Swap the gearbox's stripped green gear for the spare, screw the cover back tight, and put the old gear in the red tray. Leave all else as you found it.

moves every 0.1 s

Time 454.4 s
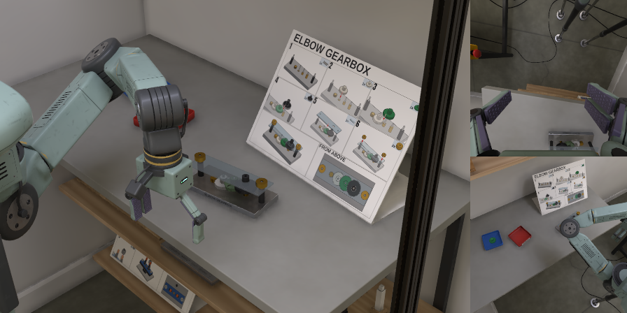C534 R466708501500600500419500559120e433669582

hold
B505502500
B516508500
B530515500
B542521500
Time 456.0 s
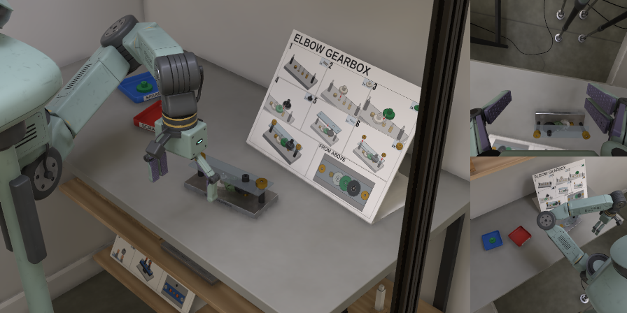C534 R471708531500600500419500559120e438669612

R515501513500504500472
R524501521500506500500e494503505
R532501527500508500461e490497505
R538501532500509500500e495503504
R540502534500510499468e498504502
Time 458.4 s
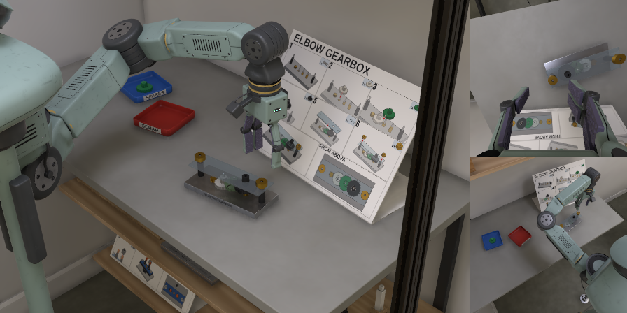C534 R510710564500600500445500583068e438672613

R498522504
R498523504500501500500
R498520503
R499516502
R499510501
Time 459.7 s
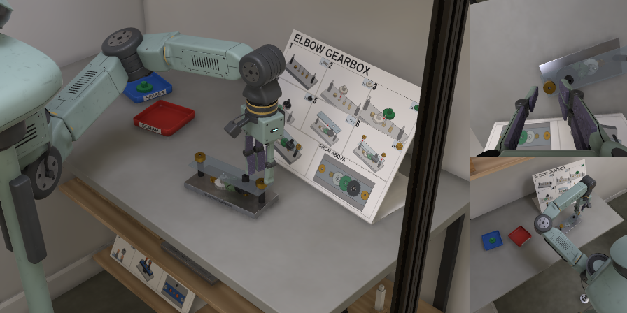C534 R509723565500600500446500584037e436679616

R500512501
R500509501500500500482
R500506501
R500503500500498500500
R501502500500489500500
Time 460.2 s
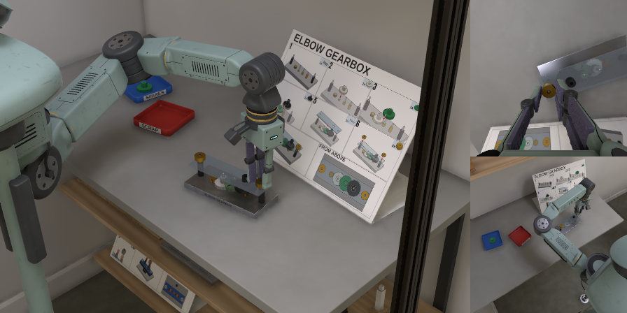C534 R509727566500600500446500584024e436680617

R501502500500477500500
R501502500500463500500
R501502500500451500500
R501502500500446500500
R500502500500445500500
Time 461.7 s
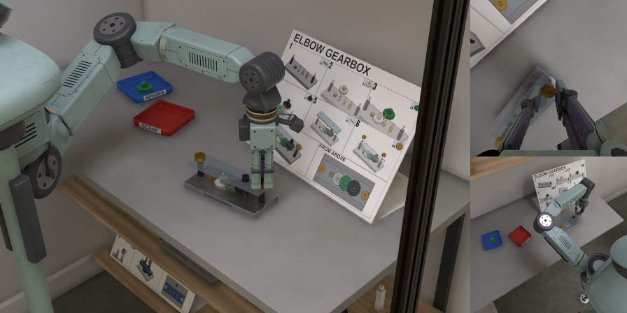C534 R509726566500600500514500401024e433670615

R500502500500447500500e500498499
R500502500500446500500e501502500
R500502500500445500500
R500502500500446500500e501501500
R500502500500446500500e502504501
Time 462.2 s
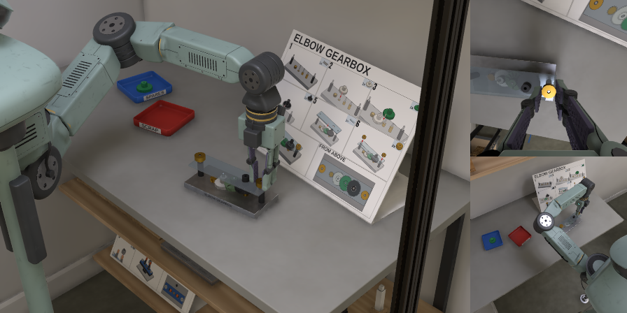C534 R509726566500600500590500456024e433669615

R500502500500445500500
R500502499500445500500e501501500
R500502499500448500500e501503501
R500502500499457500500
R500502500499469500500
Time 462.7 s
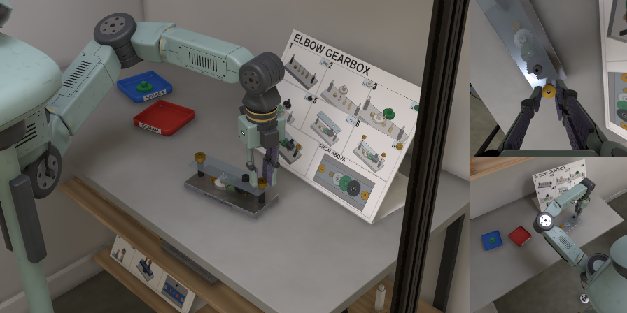C534 R509726566500600500589500546024e433669615

R500502500500482500500
hold
hold
hold
R501502500500511500510
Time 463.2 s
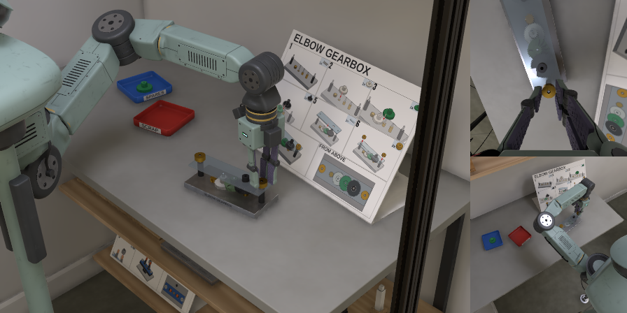C534 R509726566500600500580500559024e432667614

R501502500500525500507
R501501499500540500500
R501499499500550500500
R500498500500554500500e506517503
R500498500500555500500
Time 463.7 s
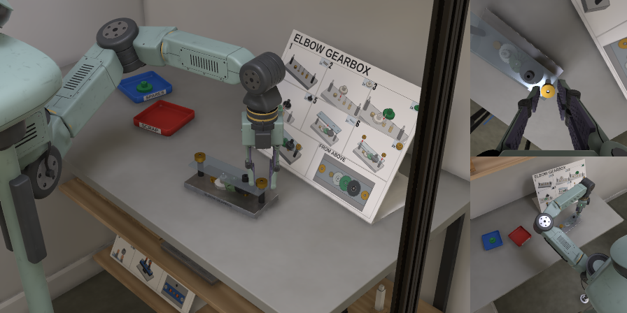C534 R509726566500600500599500490031e434673616

R500499500500557500500
R500499500501555500500
R500499500501555500500
R500499500500556500500
R500500500500556500500e500501500
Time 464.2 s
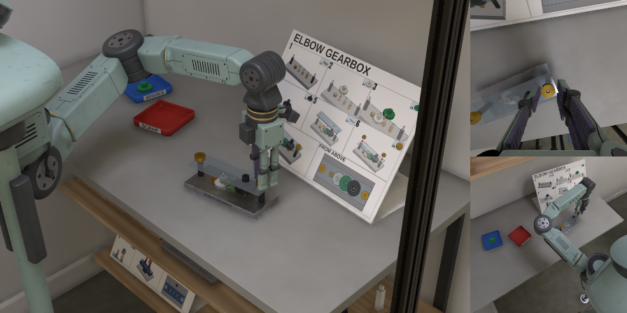C534 R509726566500600500550500413031e436680617

R500501500500555500500
R500500500500556500500
R500500500500555500500e499497500
R500500500500555500500
R500499500500555500500
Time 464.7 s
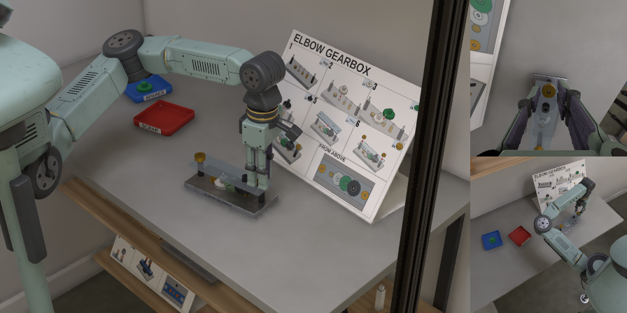C534 R509725566500600500442500418031e436680617

R500501500500556500500e500500500
R500500500500557500500e498493499
R500499500500556500500
R500500500500556500500e500500500
R500501500500556500500e499497500
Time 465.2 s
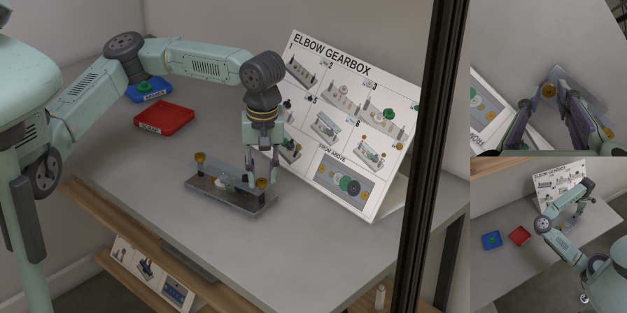C534 R509726566500600500400500508031e436680617

R500500500500556500500
R500500500500555500500e501505501
R500501501500557500500e498496500
R500501500500556500500
R500501500500556500500
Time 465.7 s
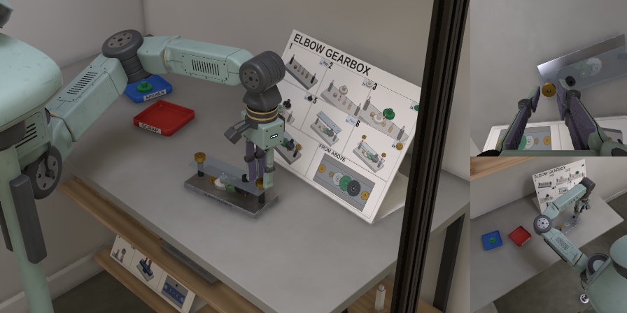C534 R509726566500600500456500590031e436680617

R500502500500556500500
R500502500500554500500
R500502499500544500500
R500502500500530500484
R500501500500506500500
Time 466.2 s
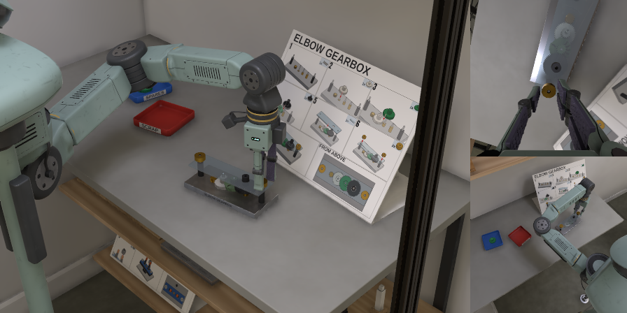C534 R509727566500600499539500592030e437686618

R499500500500482500500
R499500500501462500500
R500500500500451500500
R500500500500446500500
R500500500500444500500
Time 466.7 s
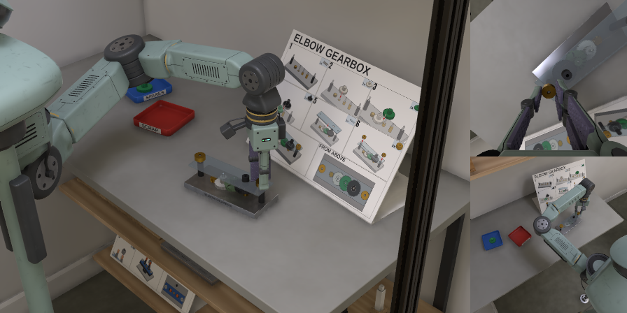C534 R509727566500600500473500596024e436682617

R500500500500443500500
R500500500500445500500
R500500500500445500500
R500500500500445500500
R500500500500444500500
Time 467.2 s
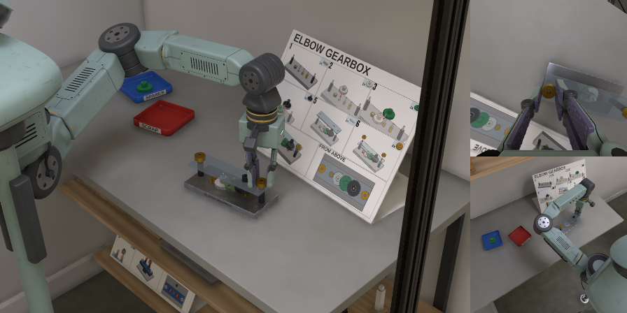C534 R509727566500600500406500535024e434675616

R500500500500444500500
R500500500500444500500
R500500500500443500500e499496499
R500500500500445500500
R500500500500444500500e501504501
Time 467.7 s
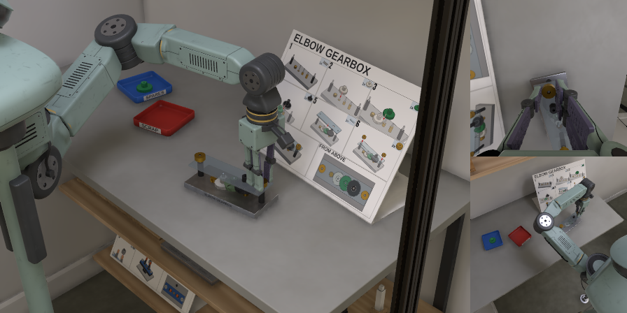C534 R509727566500600500429500429024e433669615

R500500500500444500500e501503501
R500500500500444500500e500498499
R500500500500445500500e500501500
R500500500500444500500
R500500500500444500500e501503501
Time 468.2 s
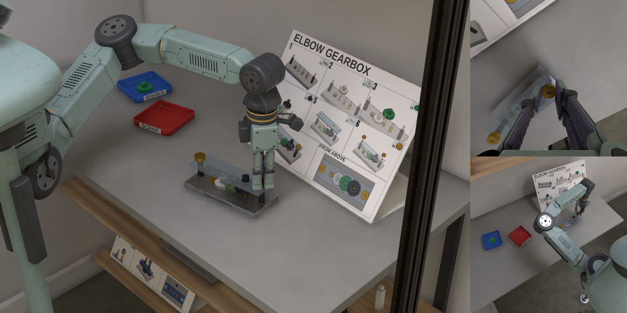C534 R509727566500600500515500401024e433669615

R500500500500444500500e501503501
R500500500500444500500e499498500
R500500500500444500500e500500500
R500500500500445500500e499499500
R500500500500444500500e500503501
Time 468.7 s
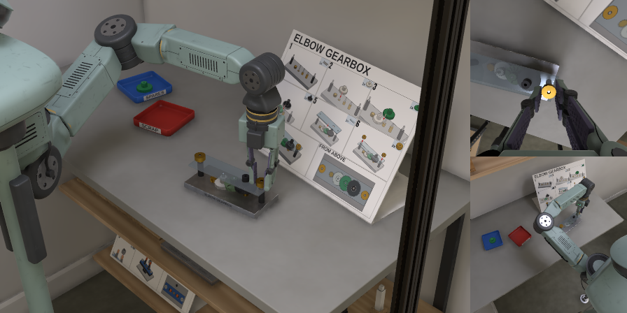C534 R509727566500600500596500472024e433670615

R500500500500444500500e500501500
R500500500500445500500
R500500500500456500500
R500500500500468500500
R500500500500482500500
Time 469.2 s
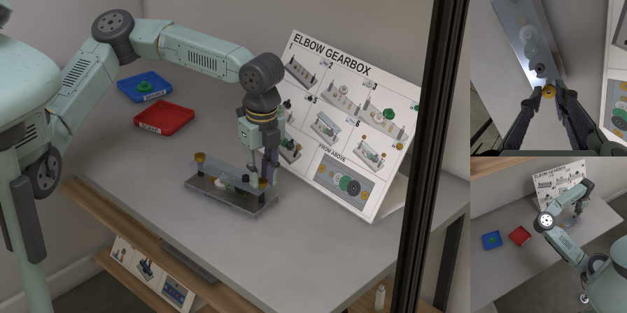C534 R509727566500600499583500555024e432666614

hold
hold
hold
R500500500500512500510
R501500500500525500507e504511503
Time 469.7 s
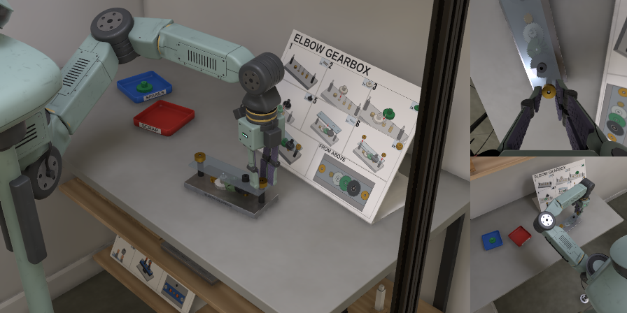C534 R509727566500600499584500555025e432666614

R501499500501540500500
R501499500501550500500
R500498499500554500500
R500498500500556500500
R500498500500556500500e506517503
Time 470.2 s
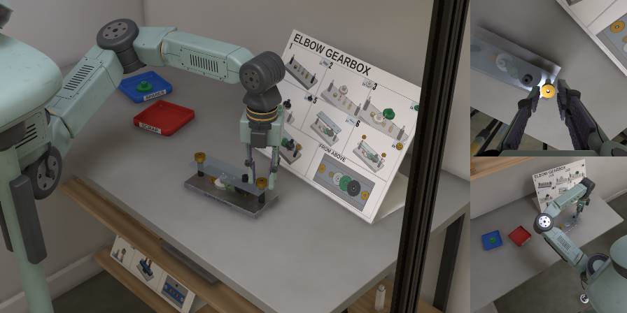C534 R509726566500600500595500469031e434673616

R500499500500556500500
R500499500500555500500
R500500500501556500500
R500500500501556500500e502504500
R500500500500556500500e499498500
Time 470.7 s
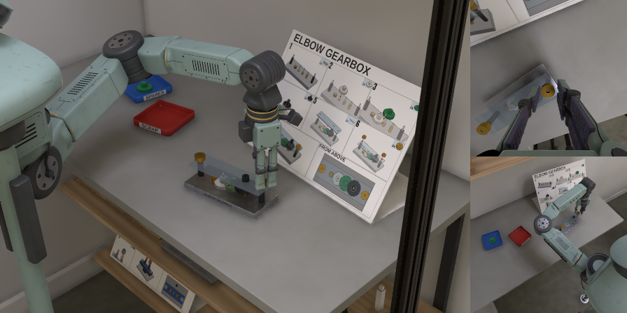C534 R509726566500600500522500403031e436680617

R500500500500557500500
R500500500500556500500e502505500
R500501500500556500500e499498500
R500500500500556500500
R500499500500556500500e501501500
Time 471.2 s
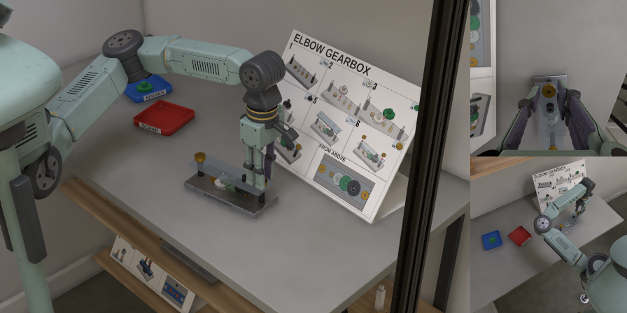C534 R509725566500600500434500425031e436680617

R500500500500555500500e499495499
R500500500500555500500
R500500500500555500500
R500500500500557500500e499498500
R500500500500555500500
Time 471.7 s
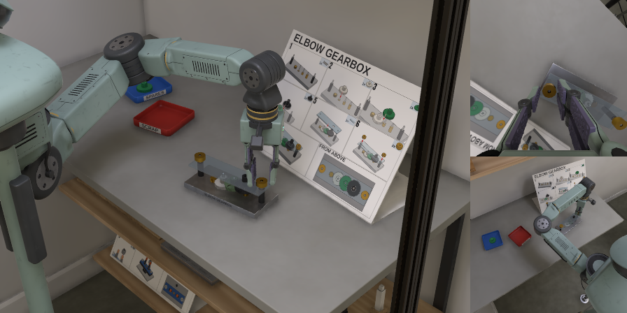C534 R509726566500600500404500528031e436680617

R500499500500556500500
R500501500500556500500e500500500
R500501500500556500500e498492499
R500501500500557500500
R500502500500556500500
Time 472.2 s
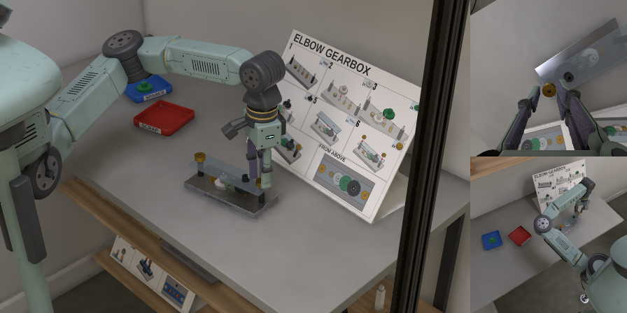C534 R509726566500600500476500597031e436681617

R500503500500553500500
R500502500500544500500
R500502500500531500484
R500501500500506500500
R499500500500482500500
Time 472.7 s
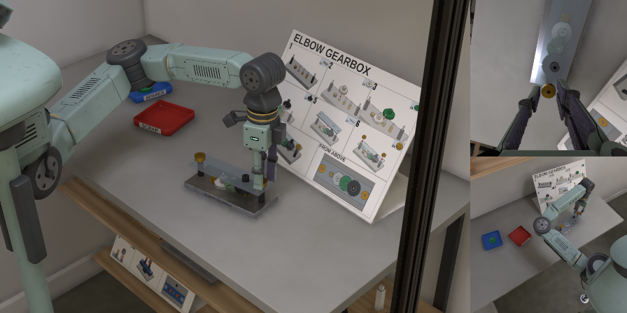C534 R509727566500600499538501592027e437685617

R499500500500462500500
R500500500500450500500
R500500500500445500500
R500500500500443500500
R500500500500443500500
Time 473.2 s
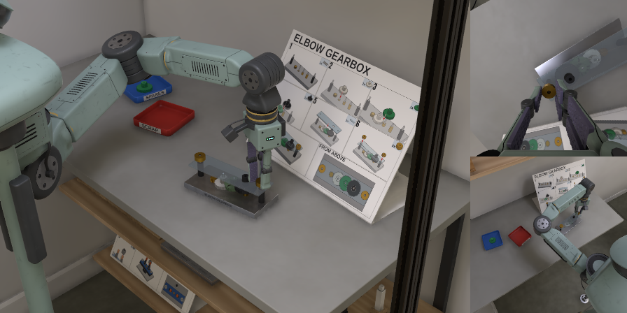C534 R509727566500600500454501589024e435680617

R500500500500444500500
R500500500500445501500
R500500500500444501500
R500500500500444500500
R500500500500443500500
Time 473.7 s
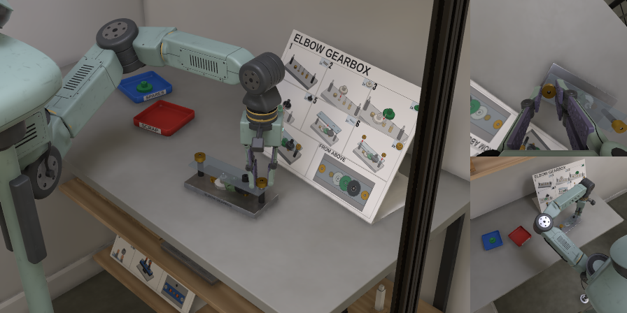C534 R509727566500600500400500504024e433672616

R500500500500444500500e500495498
R500500500500444500500e501498499
R500500499500445500500e501502500
R500500500500445500500e501502500
R500500500500444500500
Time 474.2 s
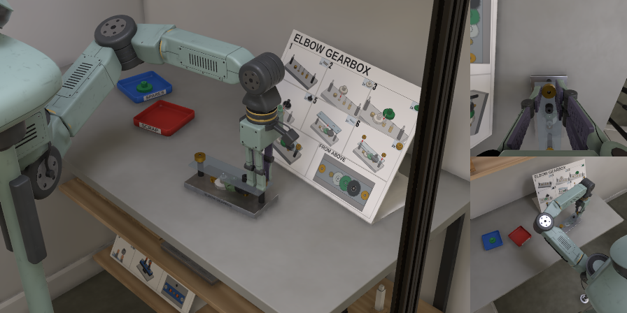C534 R509727566500600500446500416024e433670615

R500500500500445500500e501500500
R501500500500444500500e501502500
R501500500500443500500e501503501
R501500500500444500500e500502501
R501500500500445500500
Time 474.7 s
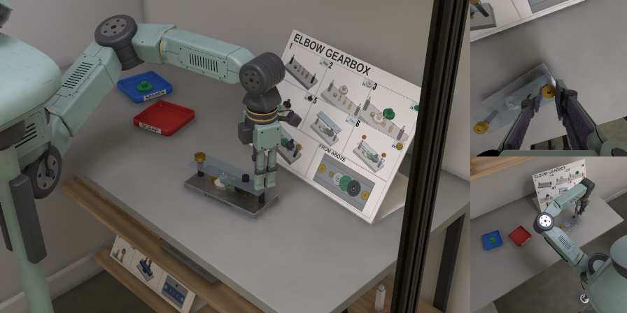C534 R509727566500600500545500411024e433670615

R500500500500445500500e500500500
R500500500500444500500e500502501
R500500500500443500500e500503501
R500500500500445500500e500501500
R500500500500445500500
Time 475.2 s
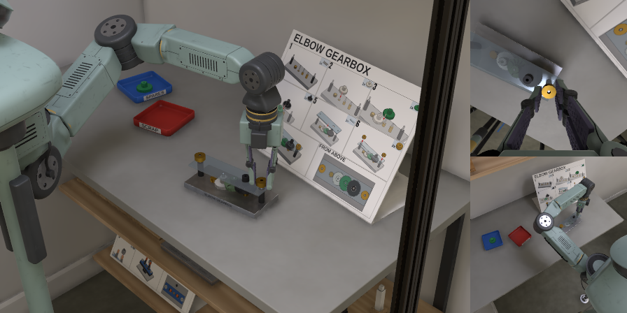C534 R509727566500600499600500493024e433670615

R500500500500447500500e497487496
R500500500501456500500
R500500500500467500500
R500500500500483500500
hold
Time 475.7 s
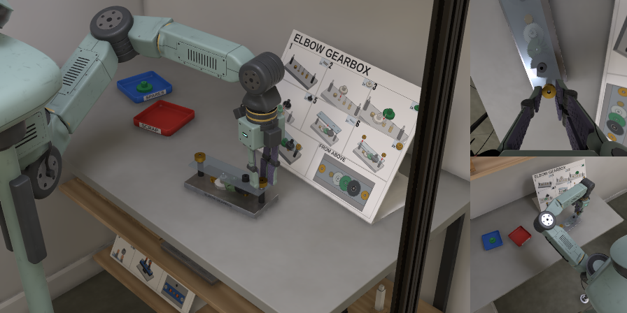C534 R509726566500600500581500559024e432665613

hold
R500500500500512500510
R501500500500525500507
R501499500500539500500
R501498500500550500500e505517505
